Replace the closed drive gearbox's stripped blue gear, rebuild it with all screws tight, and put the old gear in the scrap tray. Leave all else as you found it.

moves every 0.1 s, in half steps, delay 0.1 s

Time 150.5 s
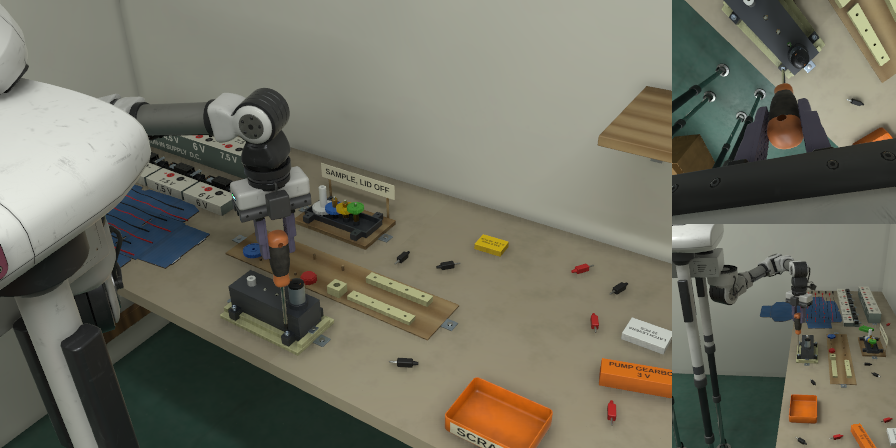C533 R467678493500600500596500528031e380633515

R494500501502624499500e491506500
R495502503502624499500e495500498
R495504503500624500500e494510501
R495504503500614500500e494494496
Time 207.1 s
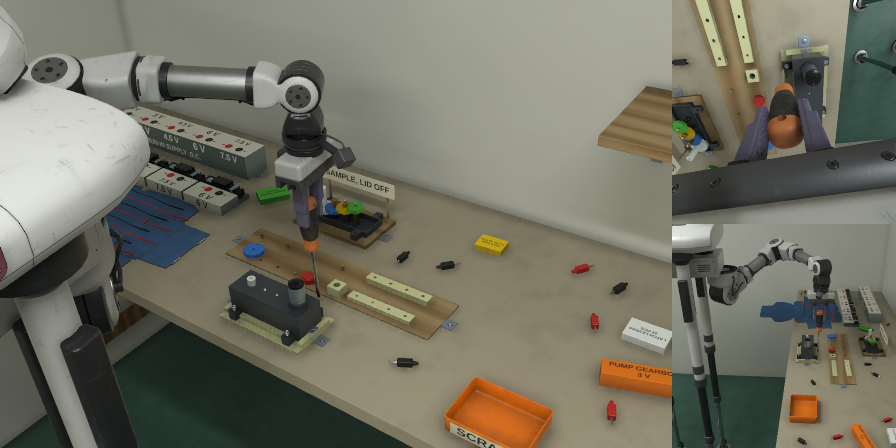C533 R482675514496600502446500416031e395614513

R531510572508558507500
R515514573510560506500
R507520564512562505500
R500526549512560505500
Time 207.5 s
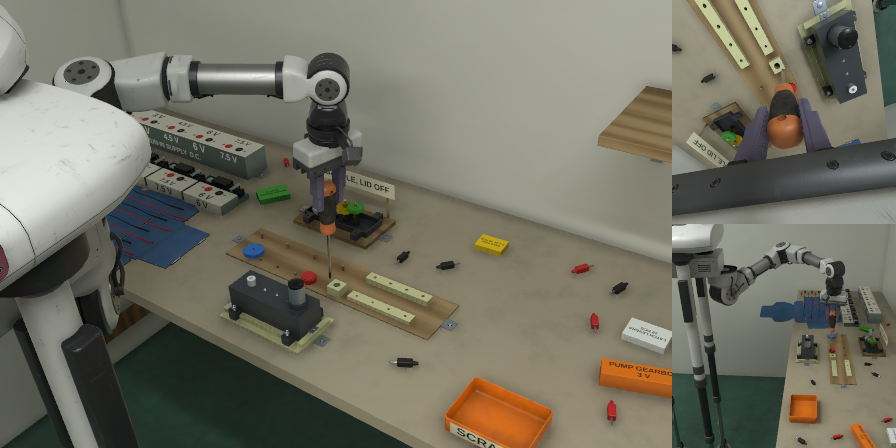C533 R487677527493599509420500441031e400617515

R496530524511556504500
R494528505510550502500e480520505
R496520495507534501500
R497512495504518500500
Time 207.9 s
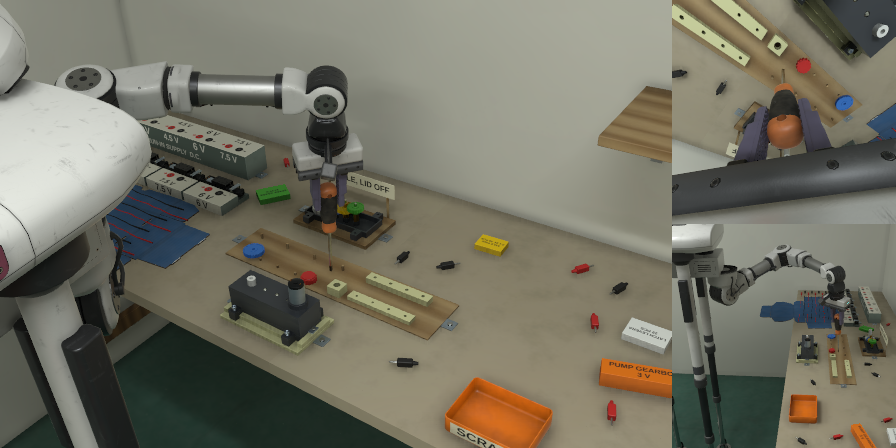C533 R486683534496598520402500481031e398621517

R499506498502508499500
hold
hold
hold
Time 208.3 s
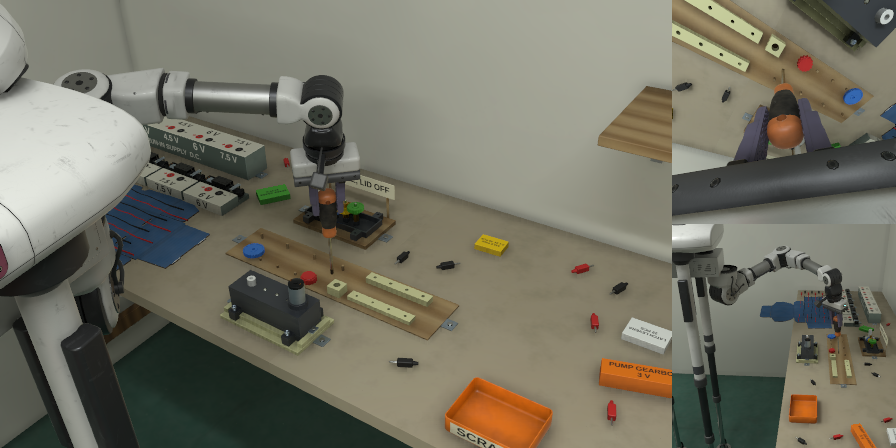C533 R486684533497598522401500486031e397622517

R500502500
R500506500
R500508500
R500510500
R500510500
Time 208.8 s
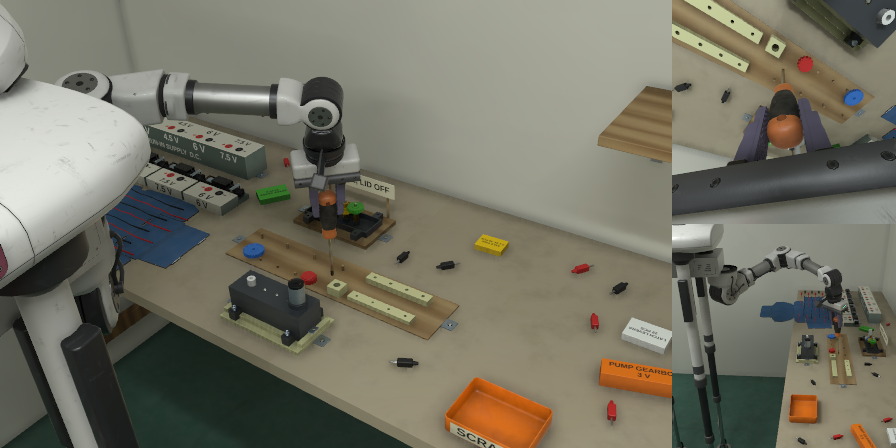C533 R486685533497598521401500486031e397622517

R499510498
R500500500
hold
hold
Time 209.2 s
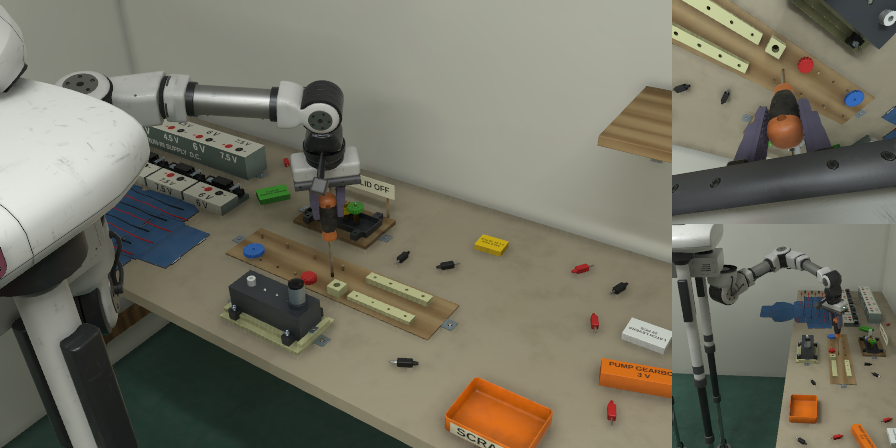C533 R486686533497598522401500486031e397622517

hold
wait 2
R498502501
R499504498
R501506488
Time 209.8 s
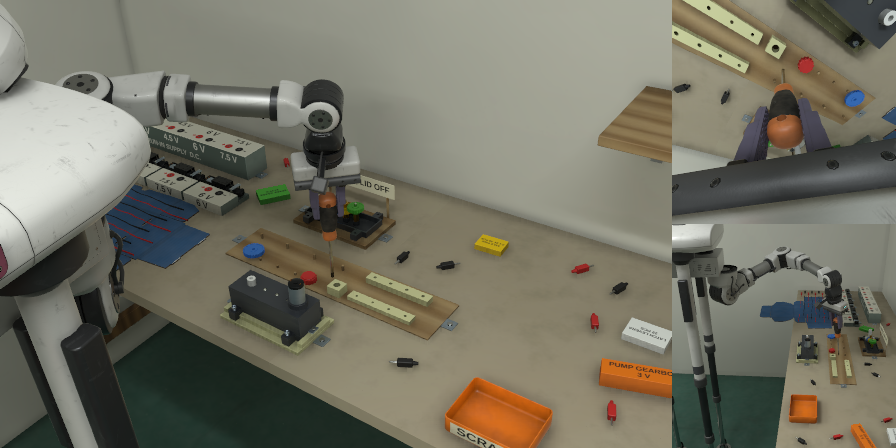C533 R486686533497598522401500486031e397622517

R503508479496500502500
R502510472484500499500
R502512472470500497500
R502512477462500496500
